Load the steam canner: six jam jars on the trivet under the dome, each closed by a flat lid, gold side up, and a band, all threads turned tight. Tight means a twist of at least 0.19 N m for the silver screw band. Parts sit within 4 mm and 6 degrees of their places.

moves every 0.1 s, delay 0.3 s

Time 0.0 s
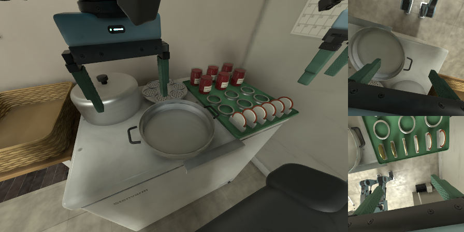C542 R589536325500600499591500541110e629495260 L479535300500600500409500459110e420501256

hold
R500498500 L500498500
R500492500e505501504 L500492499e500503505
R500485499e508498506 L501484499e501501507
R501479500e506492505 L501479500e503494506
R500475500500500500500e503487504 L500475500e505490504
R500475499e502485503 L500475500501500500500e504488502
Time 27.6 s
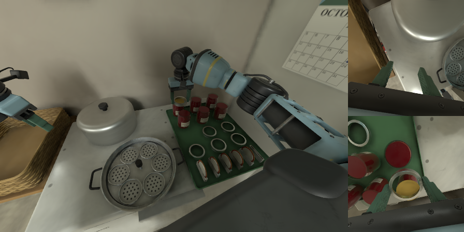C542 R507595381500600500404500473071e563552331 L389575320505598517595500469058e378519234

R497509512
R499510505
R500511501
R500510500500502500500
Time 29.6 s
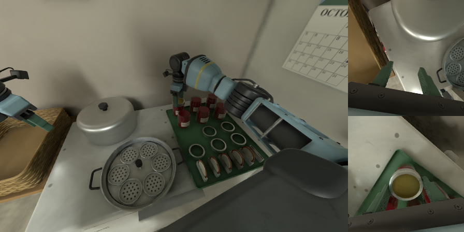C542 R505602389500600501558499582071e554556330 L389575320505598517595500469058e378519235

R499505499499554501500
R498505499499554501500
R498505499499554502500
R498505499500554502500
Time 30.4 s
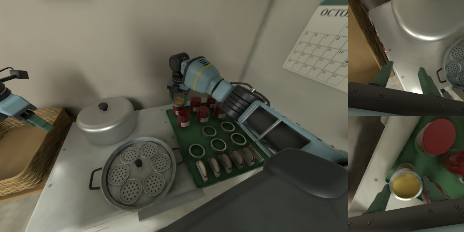C542 R505602389501600500578499437071e552559330 L389575320505598517595500469058e378519235

R499505500500554500500
R499505500500552500500
R499503500501534500500
R499502500500513500510
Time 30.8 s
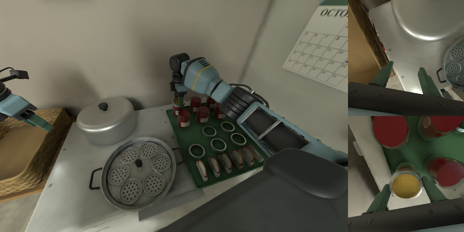C542 R505602389500600500508500400071e551560329 L389575320505598517595500469058e378519235

R500501500
hold
hold
R500500500501498500500
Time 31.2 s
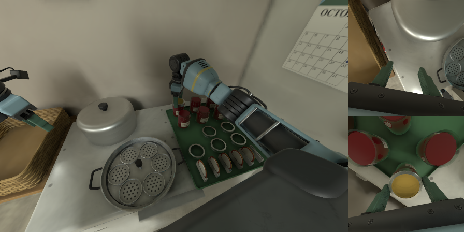C542 R505603389500600499468500405081e550561329 L389575320505598517595500469058e378519234

R500500500501487500500
R500500500500474500500
R500500500500462500500e503494502
R500500500500455500500
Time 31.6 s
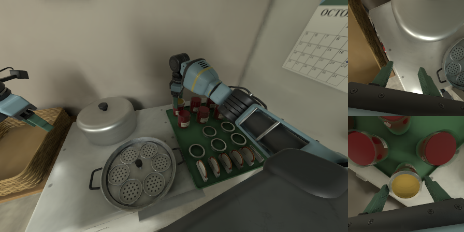C542 R505602389500600501472501404081e551562329 L389575320505598517595500469058e378519234

R500500501500453500500
R500501500500452500500
R500500500500451500500
R500500500500451500500
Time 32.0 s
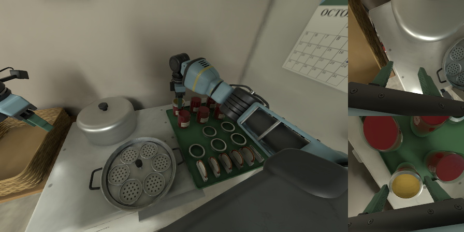C542 R505602389500600500530500405081e552560329 L389575320505598517595500469058e378519234

R500500500500452500500
R500500500501452500500e504495502
R500500500501457500500
R501500500500465500500
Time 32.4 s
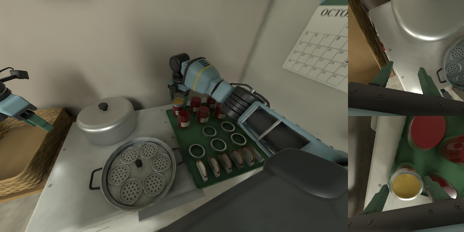C542 R505603389500600500587500451081e552559330 L389575320505598517595500469058e378519234

R500500500500479500500
R500500500500493499460
R500500500500499499460
R499500500500500500460
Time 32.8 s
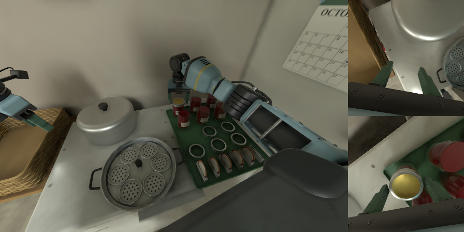C542 R505602389500600500600500507081e554558330 L389575320505598517595500469058e378519234

R500500500500500500490
R500500500500500500490
R500502500500501500490
R500504500
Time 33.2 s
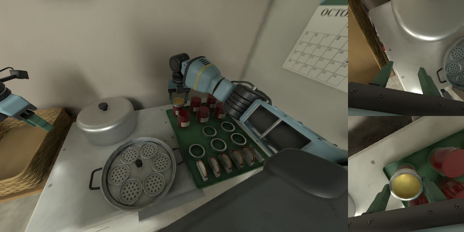C542 R505602389500600500599500510071e553557330 L389575320505598517595500469058e378519234

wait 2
R500505500500501500500
R500507500500512501500
R500510500499526501500
R499512500499534501500
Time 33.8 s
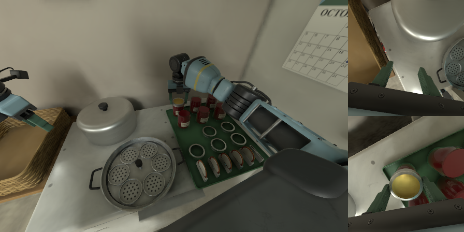C542 R505602389500600500600500509071e553558330 L389575320505598517595500469058e378519235

R500513500499538501500
R500514500499534500500
R500514499499528500500
R500514500499524500500
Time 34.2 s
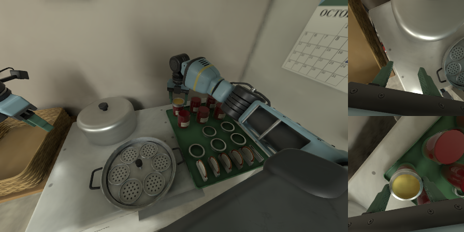C542 R505603390500600501593501463071e553559330 L389575320505598517595500469058e378519235

R500514500499523500500
R500514500499519500500
R500514500499513500500
R500514500499509500500
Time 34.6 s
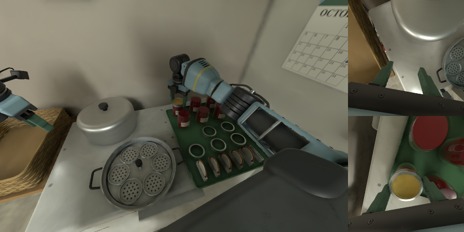C542 R505603390500600501573501431071e552560330 L389575320505598517595500469058e378519235

R500501502500500500500 L500501502
R500501502
hold
hold
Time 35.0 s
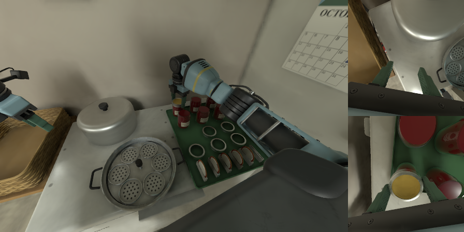C542 R504603389499600500565501424071e552560330 L389575320505598517595500469058e378519235

hold
R500500500
R500492500
R499481499
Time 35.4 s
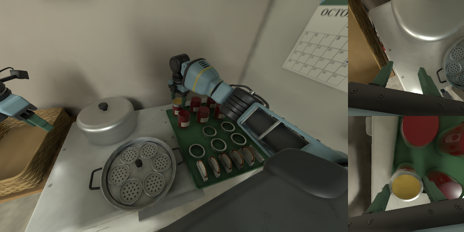C542 R504603389499600501566501425071e552560329 L389575320505598517595500469058e378519234

R493466494500499500500
R486457486
R475460477499498500500
R467471471499498500500e489488499
R463482467500498500500e491487500
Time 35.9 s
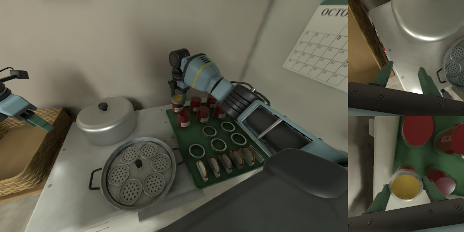C542 R503593387500600500567500425071e550555330 L389575319505598517595500469058e378519234

R463487464500498500500e493486499
R463490462500498500500e491483499
R465491460500498500500e492482499
R467490458e492480498
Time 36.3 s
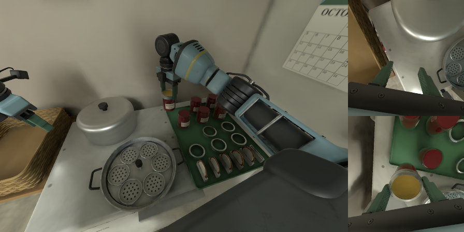C542 R488582374500600500569500428071e546550329 L389575319505598517595500469058e378519234

R469490456500499500500e490481497
R471489455500498500500e487481496
R472491454499497500500e484487495
R473489454e482489494
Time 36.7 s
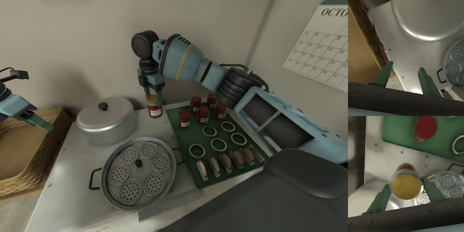C542 R473578356500600500571500429071e542542329 L389575320505598517595500469058e378519234

R474490454500498500500e483483492
R476490454e482483491
R478490456500499501500e480489491
R483494466
